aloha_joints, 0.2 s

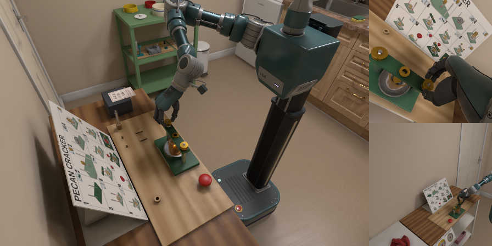R joints 105 43 -112 125 -127 67 -93, 499 -62 139, 1 0 -100, 99 11 1, 23, tips 15 28 124, 24 66 125, 6 66 125, -10 43 56, -22 42 51. Torso joints 720. Base. Camera 728 527 746, -32 -64 -70, -90 44 2
[1.836, 0.754, -1.963, 2.176, -2.214, 1.168, -1.632, 0.24, 0.015, 0.028, 0.124, 0.024, 0.066, 0.125, 0.006, 0.066, 0.125, -0.010, 0.043, 0.056, -0.022, 0.042, 0.051, 0.720, 0.000, 0.000, 0.000]

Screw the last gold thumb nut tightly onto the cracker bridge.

[1.799, 0.598, -1.913, 2.126, -2.150, 1.512, -1.177, 0.08, 0.015, 0.038, 0.122, 0.023, 0.061, 0.124, 0.006, 0.058, 0.122, -0.011, 0.043, 0.056, -0.022, 0.042, 0.051, 0.721, 0.000, 0.000, 0.000]
